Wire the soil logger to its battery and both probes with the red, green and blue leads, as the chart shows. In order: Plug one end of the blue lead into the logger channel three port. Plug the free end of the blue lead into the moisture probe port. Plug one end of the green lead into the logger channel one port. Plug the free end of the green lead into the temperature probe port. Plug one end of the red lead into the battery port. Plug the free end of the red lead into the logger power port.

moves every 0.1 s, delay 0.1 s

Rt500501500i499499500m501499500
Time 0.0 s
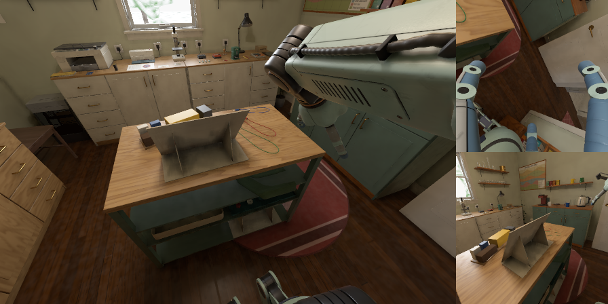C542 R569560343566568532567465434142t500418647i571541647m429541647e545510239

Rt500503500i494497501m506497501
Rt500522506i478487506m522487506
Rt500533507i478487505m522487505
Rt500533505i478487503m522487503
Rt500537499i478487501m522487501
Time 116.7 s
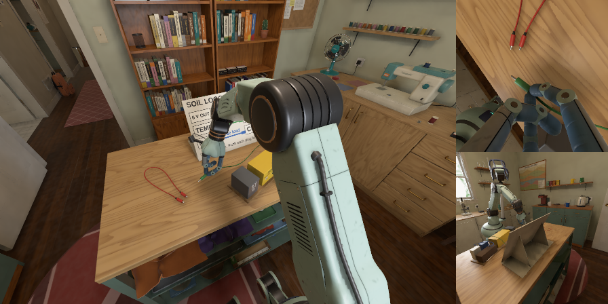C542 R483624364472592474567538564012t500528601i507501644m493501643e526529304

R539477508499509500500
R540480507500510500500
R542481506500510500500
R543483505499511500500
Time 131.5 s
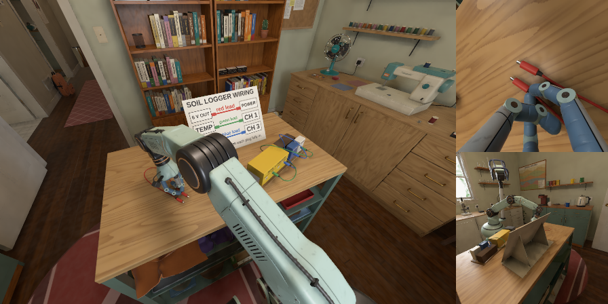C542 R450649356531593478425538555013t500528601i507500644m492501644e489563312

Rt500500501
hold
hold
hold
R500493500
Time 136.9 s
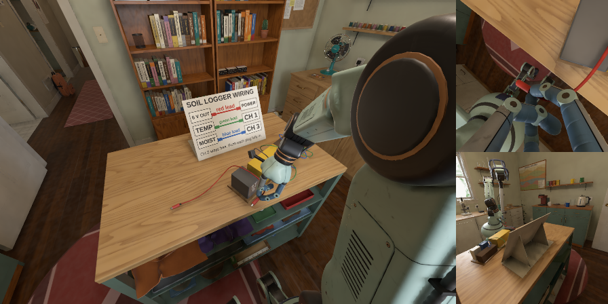C542 R529622332464592484583540538013t500529602i507502644m492503645e540512274

R510509498500518499500
R510508499500518499500
R509508499500518500500
R508508500500519500500
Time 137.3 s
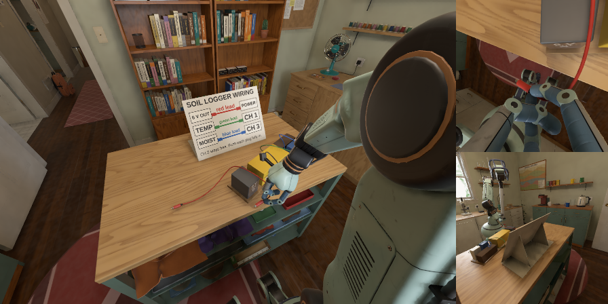C542 R533626332460592494591540514012t500528602i506502644m493503644e540512272

R507508501500518500500
R506508501500518500500
R505508502500518499500
R505507503500518499500
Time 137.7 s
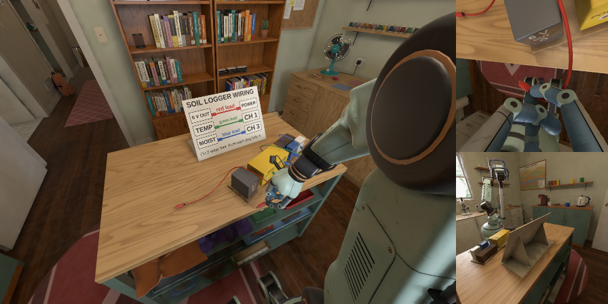C542 R536629333460592505591540488012t500529602i506502644m493503644e540512271

R504507503500518500500
R503508504500519500500
R502507504500518500500
R502506504500517499500
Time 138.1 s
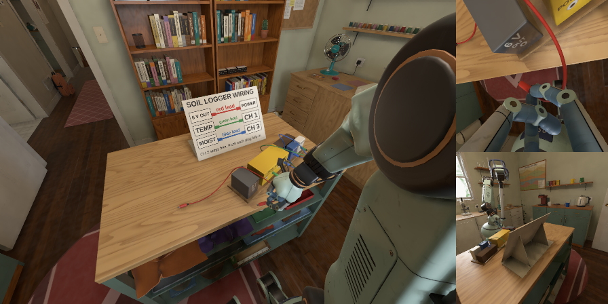C542 R538633335463592515584540463012t500528602i506502644m493503644e540512270

R501506505500518499500
R500506506501519500500
R500506506501517500500
R499505506500515500500
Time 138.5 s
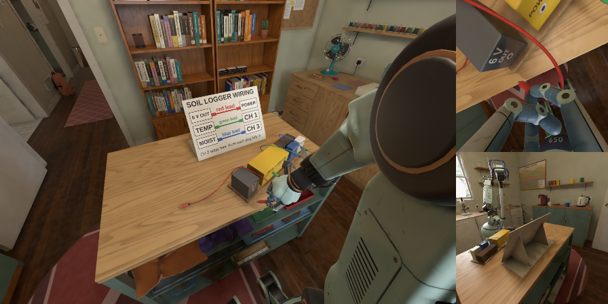C542 R538635338468591525571540443012t500529602i506502644m493503644e539511269

R499504505500513500500
R499503504500511499500
R499502503500508499500
R499502503500506500500
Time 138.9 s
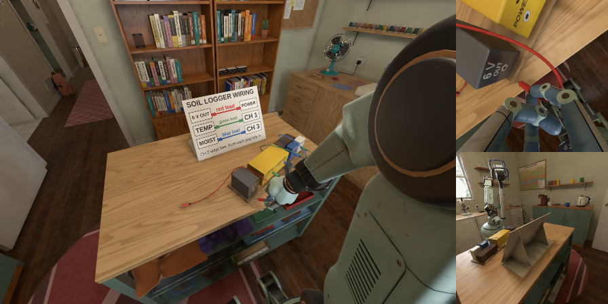C542 R538637340474592530561540431012t500529602i506502644m493503644e539511269

hold
R500500500501501500500
hold
R500500500500500500500
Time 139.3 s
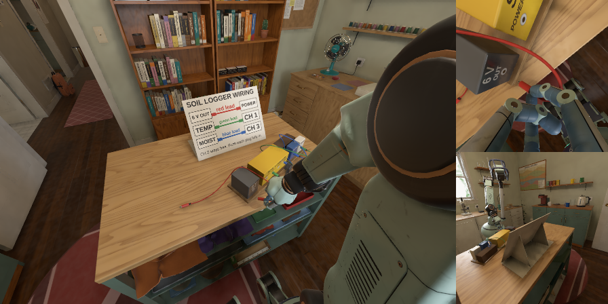C542 R537637340474591531559541430012t500528602i506502644m493503644e539511269

hold
hold
hold
R499497503
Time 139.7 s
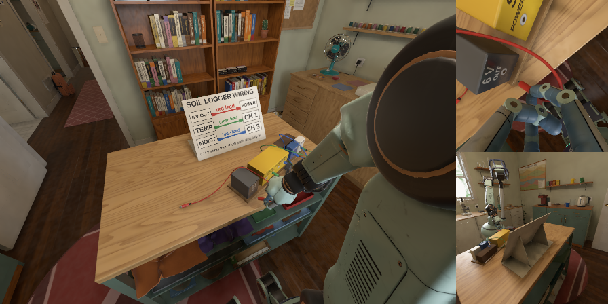C542 R538637340474592531559540430012t500529602i506502644m493503644e539511269

R498494507
R497493509
R497493510
R497493509
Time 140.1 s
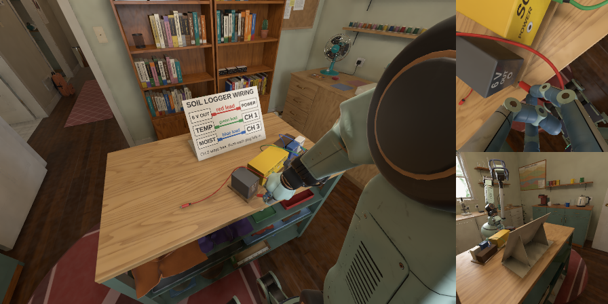C542 R536634344474592531559540430012t500528602i506502644m493503644e539511269

R498493508
R499496505
R499498502
hold
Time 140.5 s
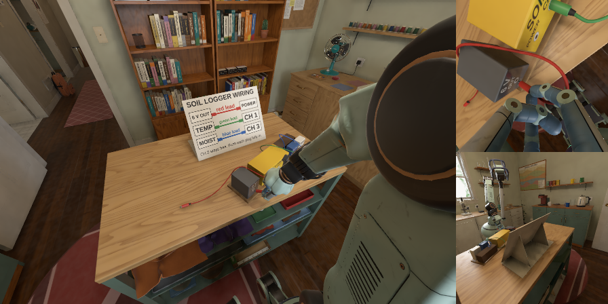C542 R536633346474592531559540430012t500529602i506502644m493503644e539511269

R500500500
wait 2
R499500502
R497501503
R497501503
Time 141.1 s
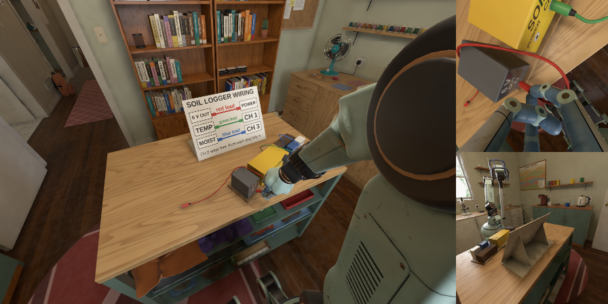C542 R535633346474592531559540430012t500528602i506502644m493503644e539511270

R498500502
R498501500
R498504499
R498505498
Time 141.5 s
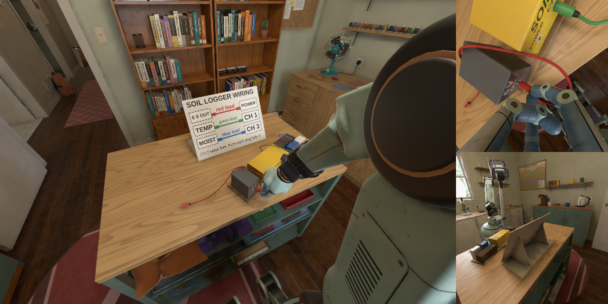C542 R535633347474592531559540430013t500529602i506503644m493504644e539512270

R498506497
R498506497
R498506498
R498506498
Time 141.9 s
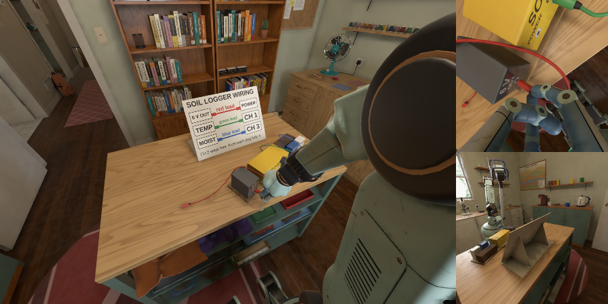C542 R534635345474592531559540430013t500529602i506503645m493504644e539512271

R497505498
R497504499
R498503500
Rt500500499
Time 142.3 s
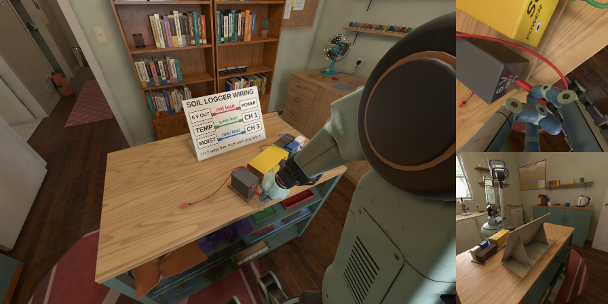C542 R533637344474592531559540430013t500528602i506504644m493504644e539512272

hold
hold
R498500502
R497499504t500500501
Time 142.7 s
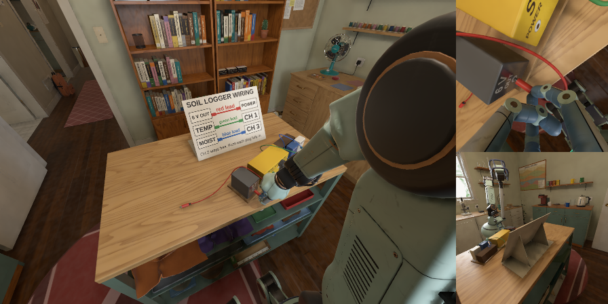C542 R533637344474592531559540430013t500528601i506504645m493504644e539512272

R496499505
R496499505
R495499505
R495499505
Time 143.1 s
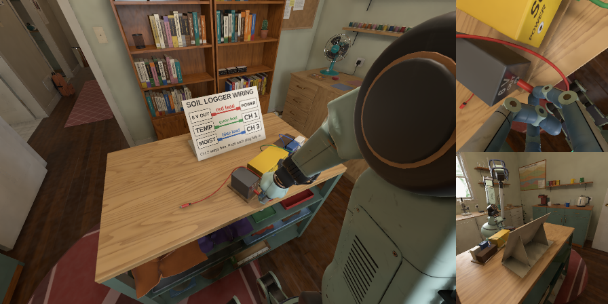C542 R532637346474592531559540430016t500528602i506507645m494507645e539512273

R495499506
R495499506
R496500505
hold
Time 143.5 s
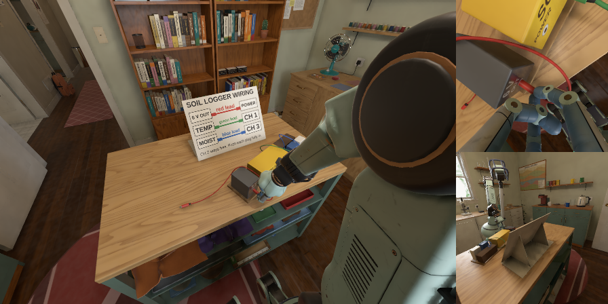C542 R531637347474592530559540430017t500529602i506509645m494509645e539512273

R499501502
R501501500
R502501499
R502501498
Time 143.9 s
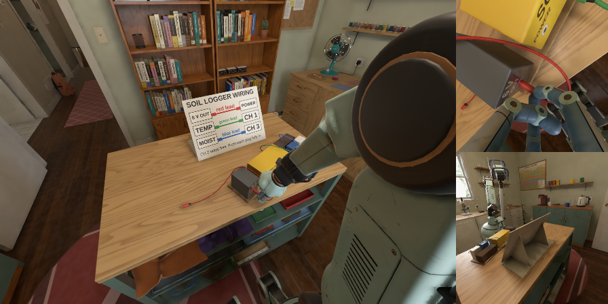C542 R532637346474592531559540430015t500529602i506506645m493507645e539512273

hold
hold
hold
hold
Rt500500499i509505499m491505499
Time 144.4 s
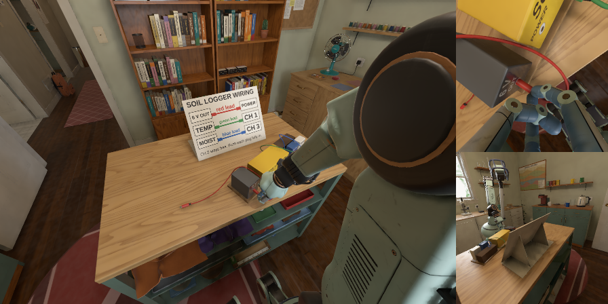C542 R532637346474592531559540430013t500529602i506504645m493504644e539512273

hold
Ri509505499m491505499
Rt500500501i509505501m491505501
Ri504502502m496502502
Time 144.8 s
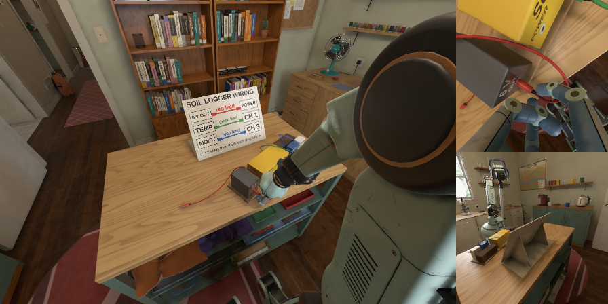C542 R532637346474592531559540430027t500529601i515509643m484509643e539512273

Ri502501503m499500503
hold
Ri499499501
hold
hold
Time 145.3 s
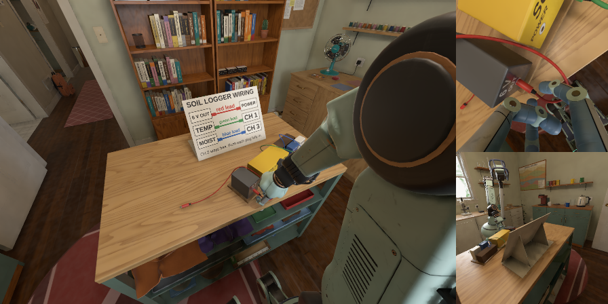C542 R532637346474592531559540430029t500529602i517510646m483510646e539512273

R501493498
R502484497
R502475496
R502470496
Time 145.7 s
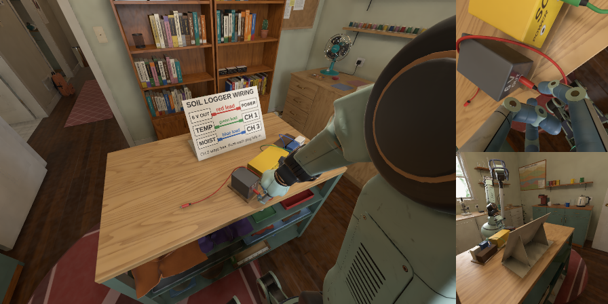C542 R533631345474591531559540430028t500529602i516510646m483510646e539511266

R503473497499496500500
R502480498499492500500
R497485499499486499500
R491487499499480499500
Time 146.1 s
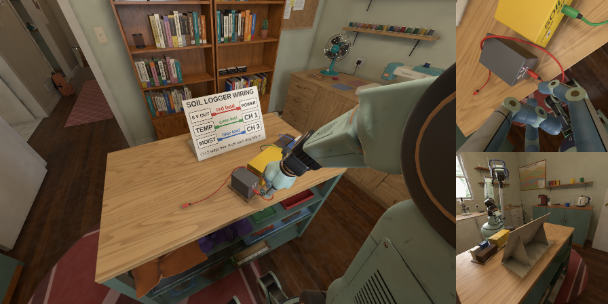C542 R533621343471592527567539437029t500529602i516510646m483510646e538510259

R479489499499477499500
R467492500499476499500
R454496500499475499500
R445500501499476499500
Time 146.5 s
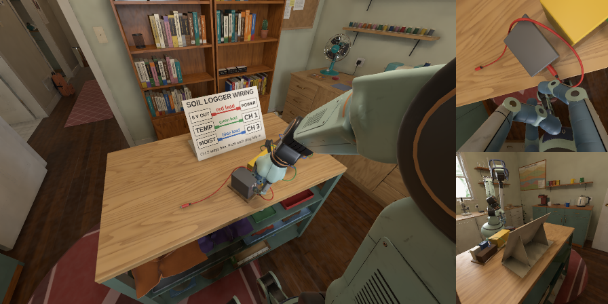C542 R519618343466593514586537464028t500529602i516510646m483510646e539510262

R440504500499478500500
R438508500500479501500
R437512501500479501500
R438515501500480501500
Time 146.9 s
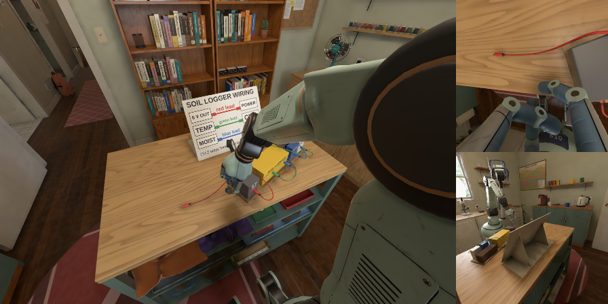C542 R492621343465594502594535494029t500529602i516510646m483510646e536513273

R441520501500480501500
R447524500500481502500
R457527500500482503500
R470527500500483503500
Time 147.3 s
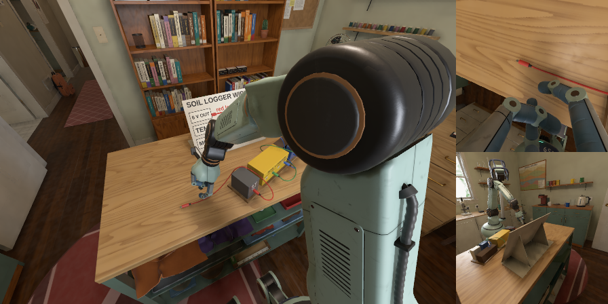C542 R470631342465593492591536521029t500529602i516510646m483510646e526520287

R482524500500486502500
R492519501500490501500
R498511500500495501500
hold
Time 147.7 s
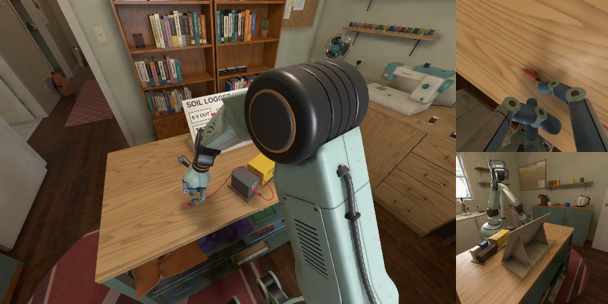C542 R465639342466593486586537535028t500529602i516510646m483509646e521525294

R500500500
hold
Ri495497500m505497500
hold
hold
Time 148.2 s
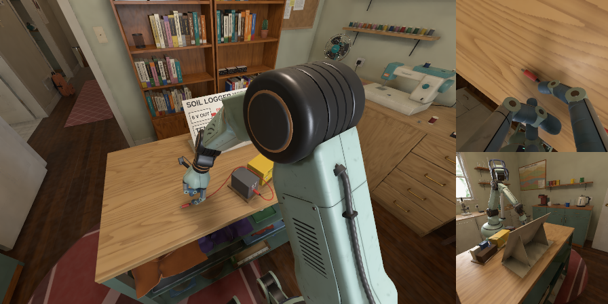C542 R465639342466593486586537535026t500529602i515509646m485508646e521525294

Ri498499500m502499500
hold
hold
hold
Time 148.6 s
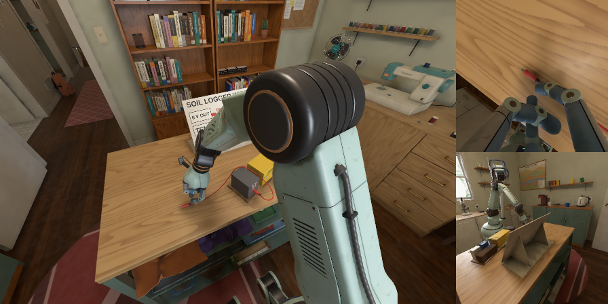C542 R465639342466593486586537535021t500529602i512507646m488507646e521525294

hold
hold
Rt500500499
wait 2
Rt500500501
R500501500
R497508500
R495516500
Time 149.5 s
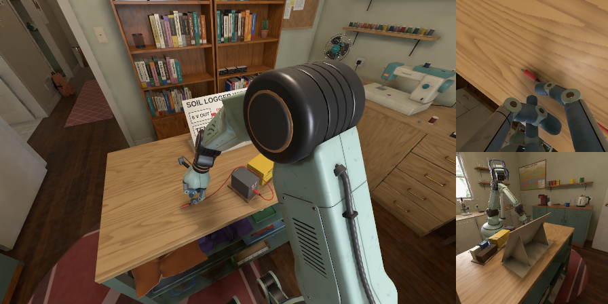C542 R464639342466593486586537535021t500529602i512507646m488507646e520525295

R494520500
R496518500
R498514500t500500499
R500509500
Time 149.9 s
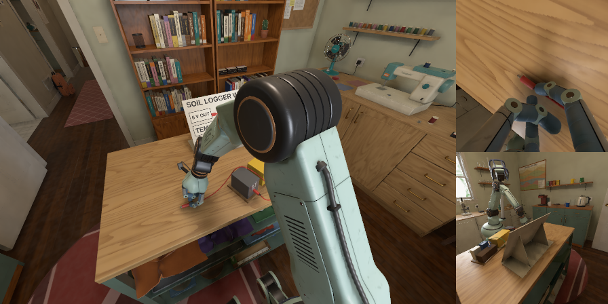C542 R462647342466593486586537535021t500529602i512507646m488507646e517529299

R500505500
hold
Rt500500501i501501502
Ri502502502m501503502
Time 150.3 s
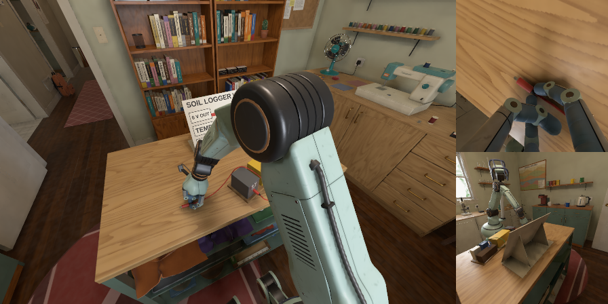C542 R462649342466593486586537535020t500529601i511506646m488506646e517529299

Ri502503503
Ri503505503m501505502
Ri493498498m510498497
Ri482491488m519491488
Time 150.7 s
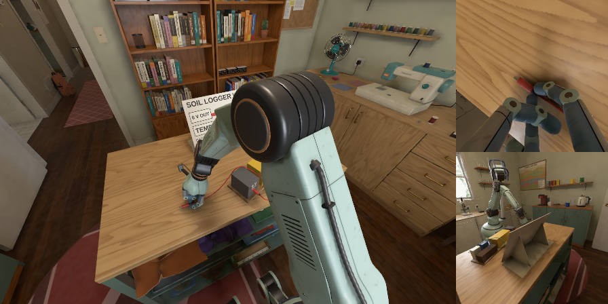C542 R462648342466593486586537535020t500529602i511506647m489506647e517529299

Rt500500499m516491489
Ri486495491m512494491
Ri488500494m511499494
hold
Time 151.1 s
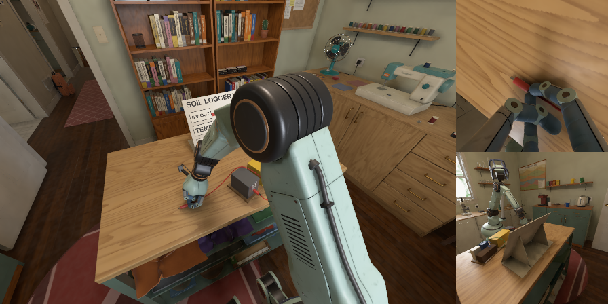C542 R462649342466593486586537535013t500529602i508500644m493500644e517529299

Ri488501495
hold
hold
hold
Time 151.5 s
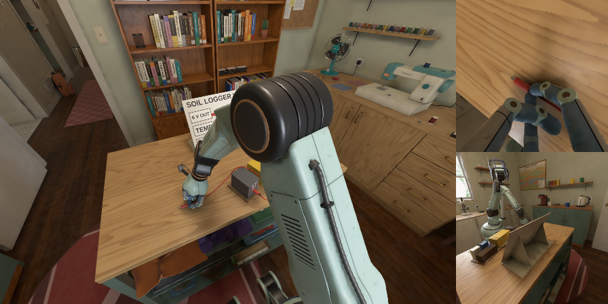C542 R462649342466593486586537535013t500529601i508501644m493502644e517529299

R500493500
R500486501
R501479501
R501476502
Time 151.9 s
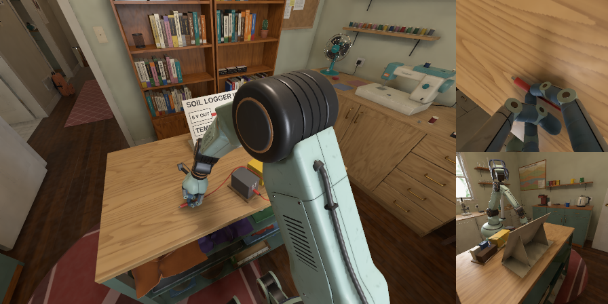C542 R462645342466593486586537535013t500528602i508501644m493502644e519527297

R500479502
R500485502
R500492501
hold
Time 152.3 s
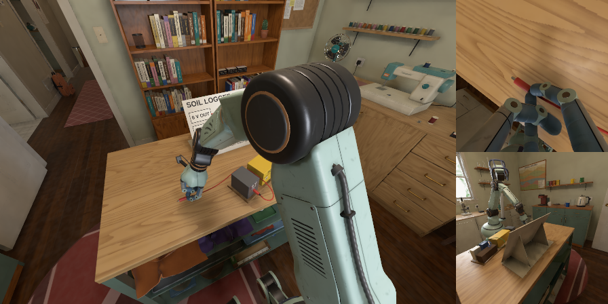C542 R463637343466593486586537535013t500529601i508501644m493502644e521525294

hold
hold
R500493501500502500500
R500486503500504500500
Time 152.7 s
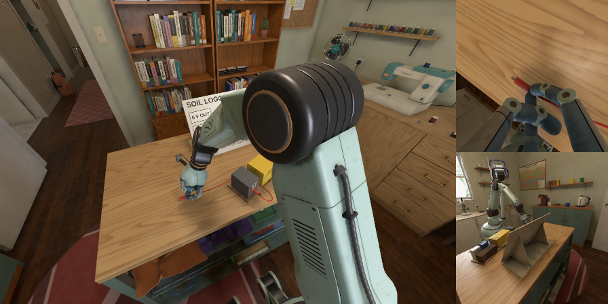C542 R463635343465593486586537534013t500528602i508501644m493502644e521524294

R502479504500505500500
R504475505500505500500
R508468509500504500500
R514464512499503500500
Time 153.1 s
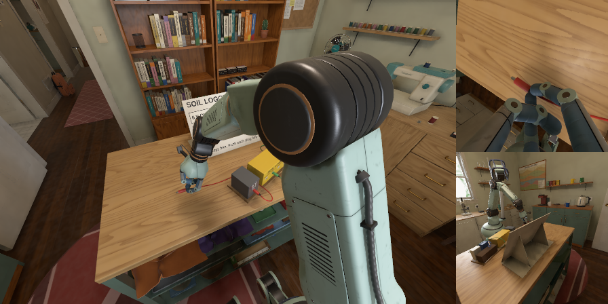C542 R464624346464593489589537528013t500529601i508501644m493502644e525521289

R520464513499500500500
R525466513500496500500
R532469512500493499500
R537472510500491499500
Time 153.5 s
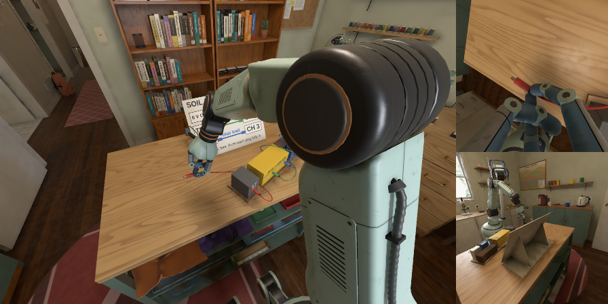C542 R476609351465593487587537531013t500529601i508501644m493502644e530518286

R540477507500490500500
R541482504500490500500
R544485501500491499500
R545489498500492499500
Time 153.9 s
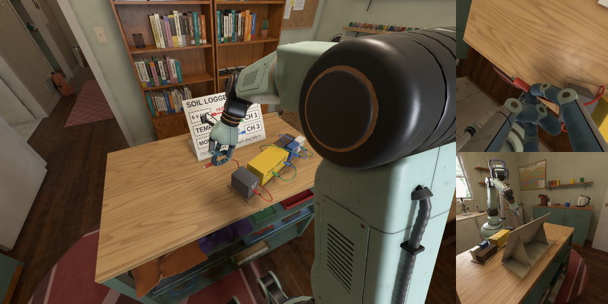C542 R494600353467593483582537543013t500529601i508501644m493502644e534516283

R547492494500494499500
R547496491499496499500
R545499488
R544502487500501499500
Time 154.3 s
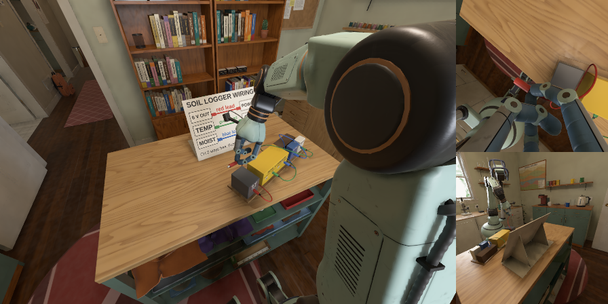C542 R514598349469593481580537548013t500529601i508501644m493502644e538514278

R544505485500504499500
R544508483500507499500
R542511483500510499500
R539514484500513499500
